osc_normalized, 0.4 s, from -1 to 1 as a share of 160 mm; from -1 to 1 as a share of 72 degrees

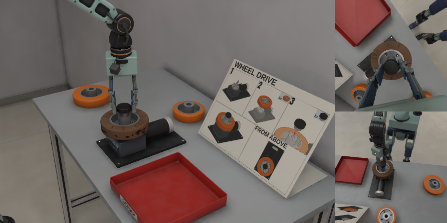R 559 -22 168, -1 0 -100, -96 28 1, 48. Base. Camera 237 -1091 779, 36 79 -49, 91 -41 0

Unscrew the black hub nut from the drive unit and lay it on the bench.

[-0.002, -0.003, 0.002, -0.007, 0.002, 0.604, 0.45, 0.000, 0.000, 0.000]
